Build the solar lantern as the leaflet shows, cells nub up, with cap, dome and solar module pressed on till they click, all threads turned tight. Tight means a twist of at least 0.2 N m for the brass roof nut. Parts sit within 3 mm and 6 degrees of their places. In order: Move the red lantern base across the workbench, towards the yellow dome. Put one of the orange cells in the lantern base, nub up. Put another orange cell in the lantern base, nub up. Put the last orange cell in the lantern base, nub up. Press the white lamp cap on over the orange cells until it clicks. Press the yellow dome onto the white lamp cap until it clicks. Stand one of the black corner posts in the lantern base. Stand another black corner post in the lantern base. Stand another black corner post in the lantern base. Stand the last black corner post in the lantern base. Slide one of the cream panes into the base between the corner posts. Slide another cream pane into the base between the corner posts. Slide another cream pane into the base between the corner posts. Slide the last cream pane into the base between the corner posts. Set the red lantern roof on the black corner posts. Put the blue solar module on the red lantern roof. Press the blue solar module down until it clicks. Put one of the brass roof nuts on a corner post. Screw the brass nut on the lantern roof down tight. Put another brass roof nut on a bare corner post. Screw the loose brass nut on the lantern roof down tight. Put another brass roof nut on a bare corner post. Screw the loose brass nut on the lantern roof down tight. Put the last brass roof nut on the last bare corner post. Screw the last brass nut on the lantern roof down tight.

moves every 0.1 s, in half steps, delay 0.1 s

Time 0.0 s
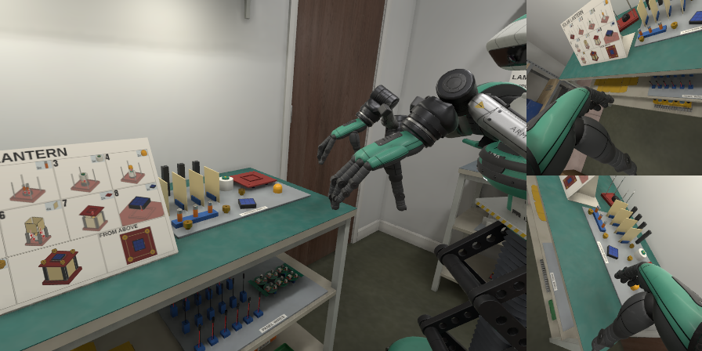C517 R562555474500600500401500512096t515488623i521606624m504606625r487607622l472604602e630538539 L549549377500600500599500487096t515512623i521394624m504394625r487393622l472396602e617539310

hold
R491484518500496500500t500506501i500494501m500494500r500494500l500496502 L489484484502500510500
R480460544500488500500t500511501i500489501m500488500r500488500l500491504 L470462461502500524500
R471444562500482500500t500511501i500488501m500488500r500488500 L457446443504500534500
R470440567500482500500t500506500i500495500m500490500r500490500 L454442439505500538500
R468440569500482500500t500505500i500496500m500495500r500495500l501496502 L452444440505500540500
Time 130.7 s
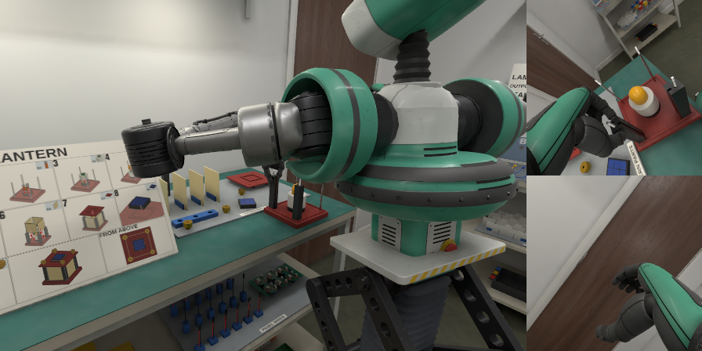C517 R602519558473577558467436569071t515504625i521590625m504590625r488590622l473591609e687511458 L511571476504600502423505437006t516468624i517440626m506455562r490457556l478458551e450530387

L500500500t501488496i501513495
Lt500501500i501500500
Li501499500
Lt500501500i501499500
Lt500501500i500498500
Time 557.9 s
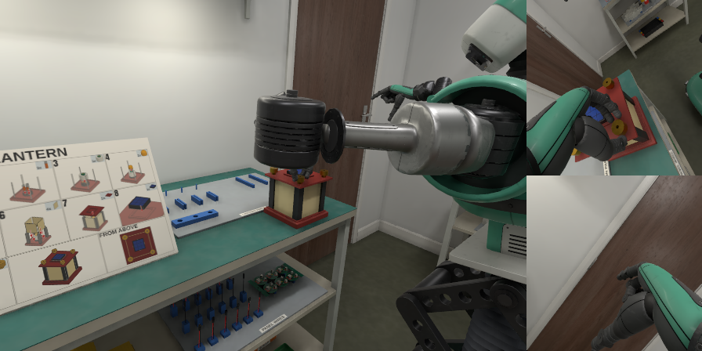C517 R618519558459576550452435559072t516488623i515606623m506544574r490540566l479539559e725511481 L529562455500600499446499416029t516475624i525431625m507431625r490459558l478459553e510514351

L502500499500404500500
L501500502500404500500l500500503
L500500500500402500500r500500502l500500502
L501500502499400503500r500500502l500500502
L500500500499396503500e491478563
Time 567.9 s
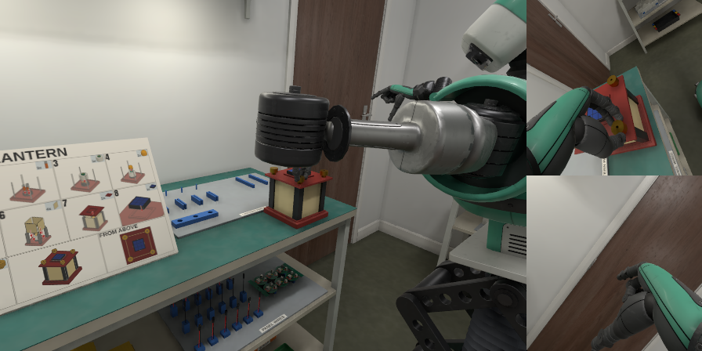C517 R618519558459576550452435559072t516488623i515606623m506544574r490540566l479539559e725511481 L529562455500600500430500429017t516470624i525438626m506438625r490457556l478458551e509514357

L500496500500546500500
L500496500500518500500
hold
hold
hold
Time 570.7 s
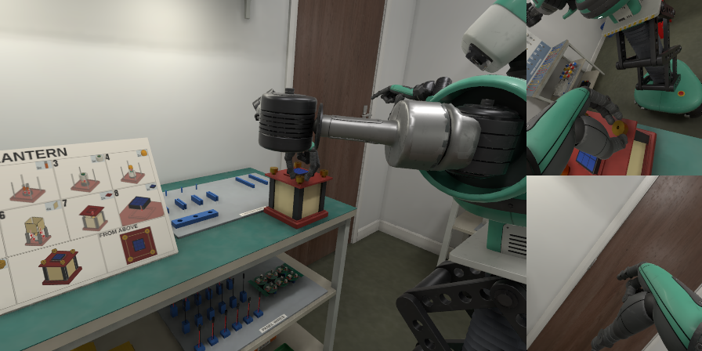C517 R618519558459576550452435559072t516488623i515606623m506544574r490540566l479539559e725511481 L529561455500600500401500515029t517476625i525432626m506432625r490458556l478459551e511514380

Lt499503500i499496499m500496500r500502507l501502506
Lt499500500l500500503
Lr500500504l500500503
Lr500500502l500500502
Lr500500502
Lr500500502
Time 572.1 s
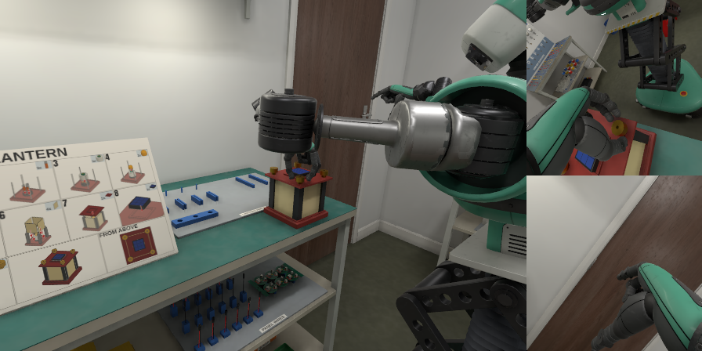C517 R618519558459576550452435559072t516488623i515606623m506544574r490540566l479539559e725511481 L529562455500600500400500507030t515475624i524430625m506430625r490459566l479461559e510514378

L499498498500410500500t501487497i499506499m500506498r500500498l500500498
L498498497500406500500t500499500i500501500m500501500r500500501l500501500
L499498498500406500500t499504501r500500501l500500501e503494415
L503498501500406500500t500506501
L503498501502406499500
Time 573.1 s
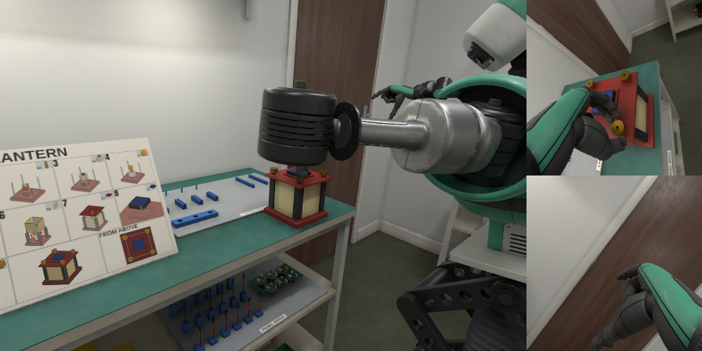C517 R618519558459576550452435559072t516488623i515606623m506544574r490540566l479539559e725511481 L529562455500600500468500405029t515475624i524431625m506432625r490460566l479461560e511511348

L500498500
Lt500498500m500501500
Lt500495500i500504500m500504500
hold
Lt500495500i500504500m500505500
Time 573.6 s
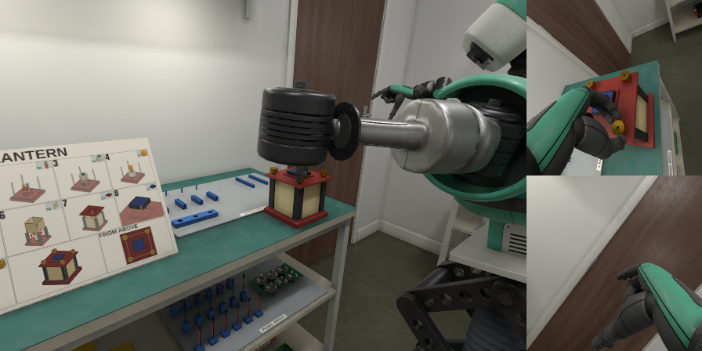C517 R618519558459576550452435559072t516488623i515606623m506544574r490540566l479539559e725511481 L529562455500600500468500405023t515473625i524434625m506435625r490460566l479461560e511511348

L500500500t500501500i500504500m500505500
Li500504500m500500501
Li500502500m500499500
Lt501489497i499502499m500504498r500500499l500500499
Lt502481495i499505498m500508496r500500497l500500497
L499500498500508500500t501485496m500507497l501500497
L500498500500520500500t501485496i499507498m499508497r500500497
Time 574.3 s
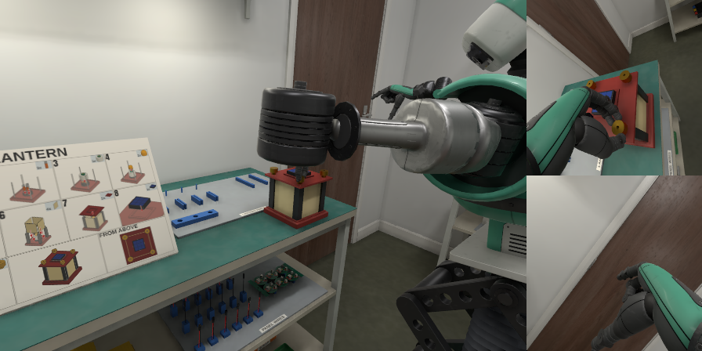C517 R618519558459576550452435559072t516488623i515606623m506544574r490540566l479539559e725511481 L529562455500600500466500406019t515470624i524436625m507437625r490460564l479461557e511511349

L503498501500528500500t501483495i499509497m499509497r500500497l501499498
L502500499501530502500t501482495i499510497l501500498
L502498499501530502500t501481494r500500497l500500498
L502498499500530500500r500500497l500500498
L502500499500530500500t499482494l500500498
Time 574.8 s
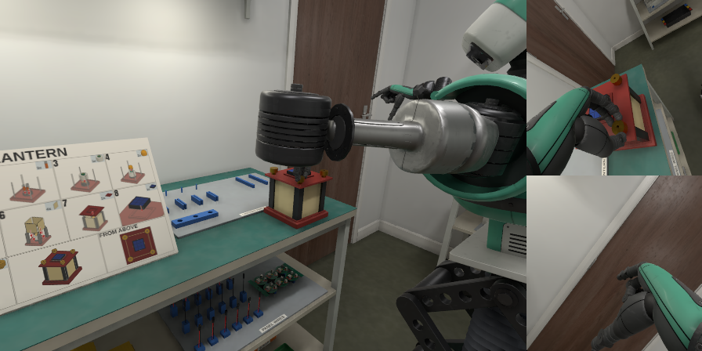C517 R618519558459576550452435559072t516488623i515606623m506544574r490540566l479539559e725511481 L529562455499600500445500417018t517470624i524437625m505438625r490460560l479460555e510512351

L502500499500530500500t498480493m500509496r500499497l500499498
L503498498500522500500t498478492i498511496m500510495l500499498
Lt497476491i498513496m500511495
Lt497475491r500499499l500499499
Lt496475491l500499499
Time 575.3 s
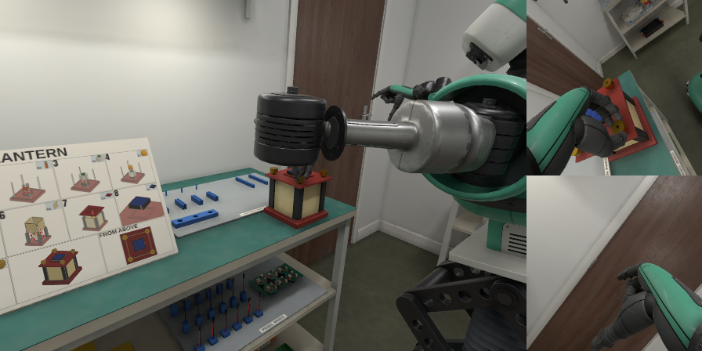C517 R618519558459576550452435559072t516488623i515606623m506544574r490540566l479539559e725511481 L529562455500600500431500428016t518469624i524437625m505439625r490458557l478458551e510513355

Lr500499499
hold
L502498499500510500500
L503498501500524500500t495476490m501511495r499499499
L504500500500534500500e497496530
L503500498500536500500
L503498498500528500500
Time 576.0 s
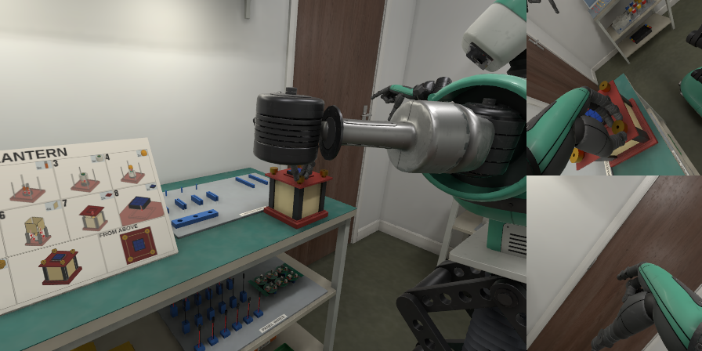C517 R618519558459576550452435559072t516488623i515606623m506544574r490540566l479539559e725511481 L529562455500600501420500441017t518469624i524437625m505439625r490457556l478458551e509513359

Lt494475491
hold
L503498498498502501500
hold
Lt493475490m501510495
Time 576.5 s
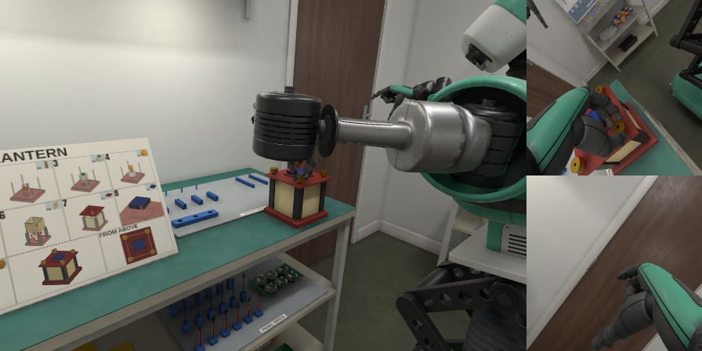C517 R618519558459576550452435559072t516488623i515606623m506544574r490540566l479539559e725511481 L529562455500600500415500448017t517470624i524437625m505439625r489457556l478458551e509513361

hold
L503498498500506500500
L503500498500512500500
L503500498500514500500
hold
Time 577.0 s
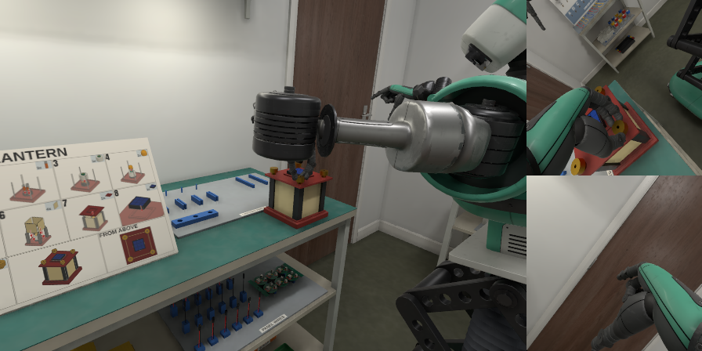C517 R618519558459576550452435559072t516488623i515606623m506544574r490540566l479539559e725511481 L529562455500600501413500451017t515470624i525437625m506439625r489457556l478458551e509513362

hold
hold
L502498499500500500500
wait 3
L502498499500500500500
hold
hold
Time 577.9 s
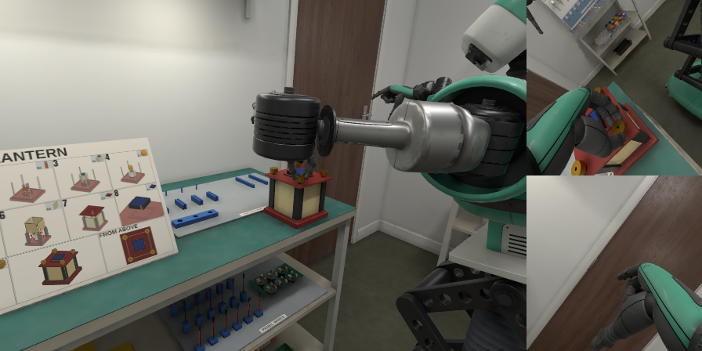C517 R618519558459576550452435559072t516488623i515606623m506544574r490540566l479539559e725511481 L529562455500600501412500453017t515470624i525437625m507438625r489457556l478458551e509513362

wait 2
Lt497486496i498507498m500506498
Lt500499500i500501500m500501500
Lt500501500i500499500m500499500
L500500500t500501500i500498500m500498500
Lt499501500i500498500m500498500
Lt499502500i500497500m500497500
Lt499507500i500493500m500491500r500501502l500501501
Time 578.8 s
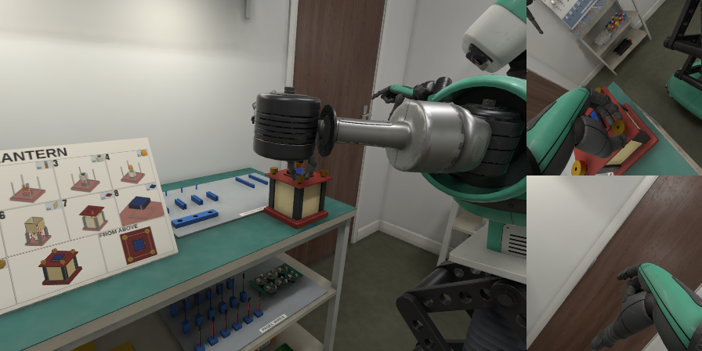C517 R618519558459576550452435559072t516488623i515606623m506544574r490540566l479539559e725511481 L529562455500600501411500453023t515473625i525434625m506436625r489457556l478458551e509513363

Lm500492500r500502506l501502505
Lt500504500i499496500m500495500r500501505l500501504
Lr500501503l501501505
Lr500500502l501501504
Lt500499500
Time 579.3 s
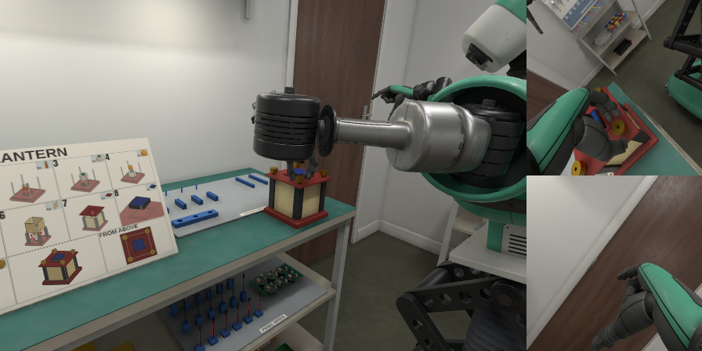C517 R618519558459576550452435559072t516488623i515606623m506544574r490540566l479539559e725511481 L529562455500600501411500454036t515479625i524428625m506428625r490459561l478460556e509513363

Lr500500502l501501502
Lr500500502
Lr500500502l500500501
Lr500500502
hold
hold
Lr500500501
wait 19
L502466496498502501500t500503500i500497500m500497500
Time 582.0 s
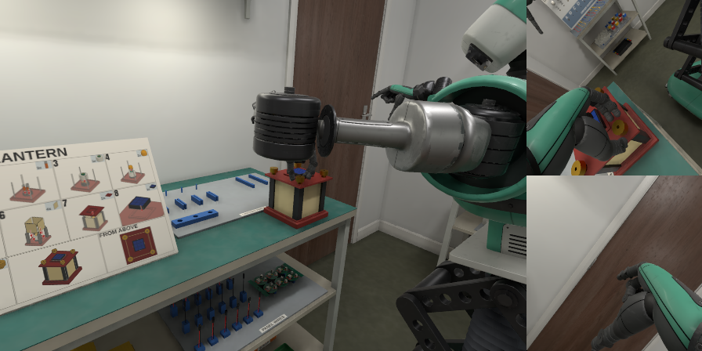C517 R618519558459576550452435559072t516488623i515606623m506544574r490540566l479539559e725511481 L529562455500600501411500454035t515478625i524428625m507428625r490459566l478461559e509513363

L502436492t500508500i500492500m500493500
L495432475500502500500i500493500m500493500
L484448454
L473460435
L466470420
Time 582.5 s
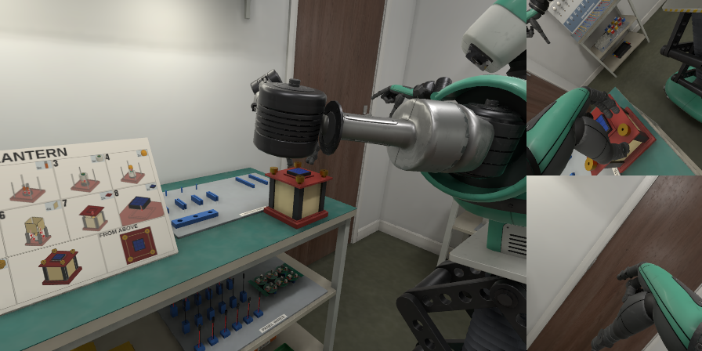C517 R618519558459576550452435559072t516488623i515606623m506544574r490540566l479539559e725511481 L526548446500600501411500455050t515486625i524421625m507421625r490459566l478461559e510511355

L465472414e513498432
L471474420e515494435
L482484450e511498463
L493496481
hold
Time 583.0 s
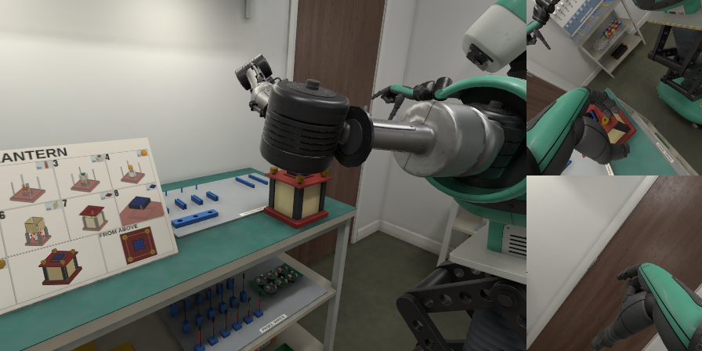C517 R618519558459576550452435559072t516488623i515606623m506544574r490540566l479539559e725511481 L520543431500600501411500455050t515486625i524421625m507421625r490459566l478461559e513511342

hold
hold
hold
hold
hold
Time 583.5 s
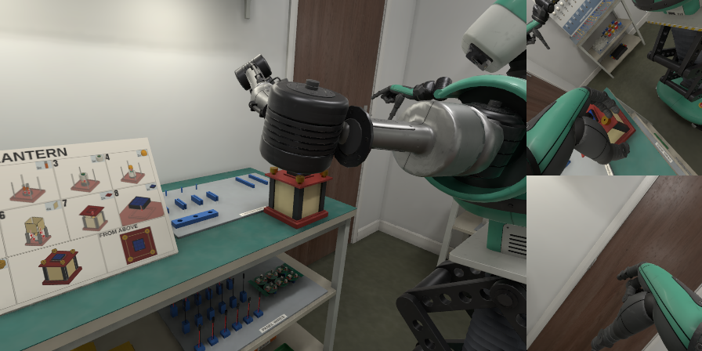C517 R618519558459576550452435559072t516488623i515606623m506544574r490540566l479539559e725511481 L520543431500600500411500455050t515486625i524421625m507421625r490459566l478461559e513511343

hold
hold
hold
hold
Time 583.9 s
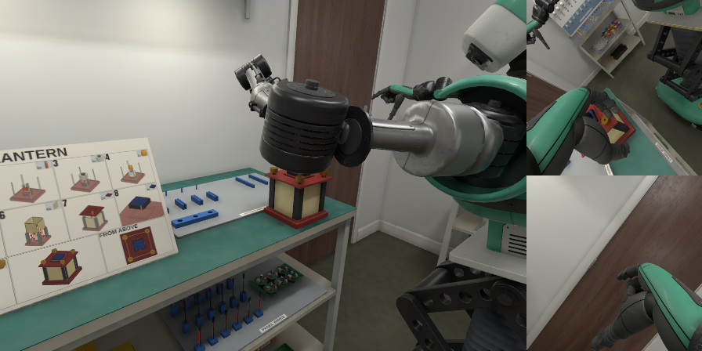C517 R618519558459576550452435559072t516488623i515606623m506544574r490540566l479539559e725511481 L520543431500600500411500455050t515486625i524421625m507421625r490459566l478461559e513511343

hold
hold
hold
hold
hold
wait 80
done
